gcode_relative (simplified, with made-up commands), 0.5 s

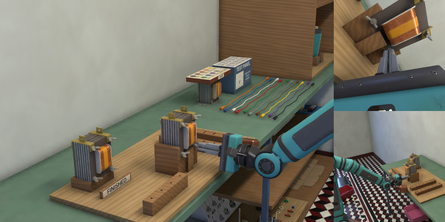R 728 109 88, 99 15 1, 3 -23 97, 2. Base. Camera -61 1214 653, 61 -73 -31, -77 -64 -3

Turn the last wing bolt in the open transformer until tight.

G91 G1 X0.2 Y-1.0 Z0.0 A-4.9 B-0.8 C0.0 S34.3
